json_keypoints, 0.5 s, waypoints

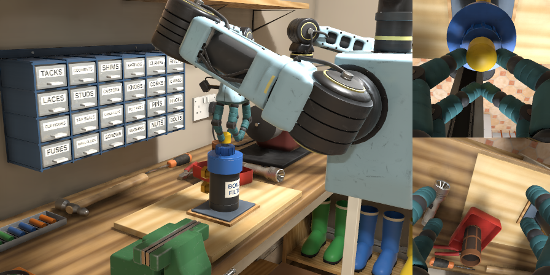R 351 -304 238, 0 0 -100, -30 95 0, 85, tips 19 -50 131, 19 50 131, -19 51 131, -19 -51 131. L 412 -68 216, 0 1 -100, 5 -100 -1, 22, tips 19 19 131, 19 -19 131, -19 -6 127, -19 6 127. Base. Camera -144 830 474, 56 -79 -24, -82 -58 1
{"right": {"points": [351.2, -304.4, 358.4, 367.1, -353.9, 238.2, 335.4, -254.2, 238.5], "thumb": [18.7, -50.4, 130.7], "index": [18.6, 50.4, 131.1], "middle": [-18.6, 50.5, 131.1], "ring": [-18.6, -50.6, 131.2]}, "left": {"points": [412.0, -68.5, 335.5, 413.2, -88.5, 215.4, 411.1, -47.0, 215.7], "thumb": [18.9, 19.0, 130.6], "index": [18.6, -18.7, 131.0], "middle": [-18.6, -6.3, 126.7], "ring": [-18.6, 5.9, 126.8]}, "base": [0.0, 0.0, 0.000]}

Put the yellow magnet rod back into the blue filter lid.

{"right": {"points": [351.0, -304.4, 358.5, 366.8, -353.6, 238.3, 335.2, -254.2, 238.6], "thumb": [18.7, -50.8, 130.7], "index": [18.6, 50.0, 131.2], "middle": [-18.6, 51.5, 131.0], "ring": [-18.6, -51.0, 131.2]}, "left": {"points": [411.4, -68.1, 327.4, 412.6, -81.9, 207.4, 411.2, -53.7, 207.5], "index": [18.6, -18.3, 130.5], "middle": [-18.6, -6.8, 126.7], "ring": [-18.6, 6.4, 126.8]}, "base": [0.1, 0.1, 0.000]}
